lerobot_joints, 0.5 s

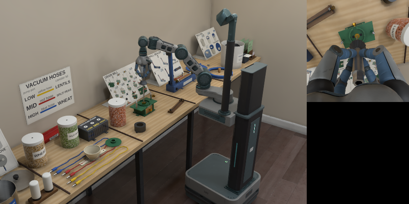R joints -19 -27 34 47 0 98 9, 540 377 312, 1 1 -100, 81 58 2, 16, tips 0 -17 156, 17 0 156, 0 18 157, -17 0 157. Torso joints 581. Base. Camera -1193 2016 1280, 63 -63 -45, -71 -70 -1
{"j1.pos": -18.6, "j2.pos": -26.6, "j3.pos": 33.7, "j4.pos": 46.8, "j5.pos": 0.2, "j6.pos": 98.3, "j7.pos": 9.1, "grip.pos": 10, "thumb_x.pos": 0.0, "thumb_y.pos": -16.8, "thumb_z.pos": 155.9, "index_x.pos": 17.3, "index_y.pos": 0.0, "index_z.pos": 156.5, "middle_x.pos": 0.0, "middle_y.pos": 17.8, "middle_z.pos": 156.9, "ring_x.pos": -17.3, "ring_y.pos": 0.0, "ring_z.pos": 156.8, "t1.pos": 580.8, "forward.pos": 0.0, "left.pos": 0.0, "turn_left.pos": 0.0}

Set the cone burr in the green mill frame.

{"j1.pos": -17.7, "j2.pos": -27.6, "j3.pos": 33.2, "j4.pos": 49.9, "j5.pos": -2.0, "j6.pos": 95.9, "j7.pos": 11.5, "grip.pos": 0, "thumb_x.pos": 0.0, "thumb_y.pos": 3.3, "thumb_z.pos": 143.9, "index_x.pos": -16.2, "index_y.pos": 0.0, "index_z.pos": 133.3, "middle_x.pos": 0.0, "middle_y.pos": -15.9, "middle_z.pos": 133.6, "ring_x.pos": 16.3, "ring_y.pos": 0.0, "ring_z.pos": 133.6, "t1.pos": 580.9, "forward.pos": 0.0, "left.pos": 0.0, "turn_left.pos": 0.0}
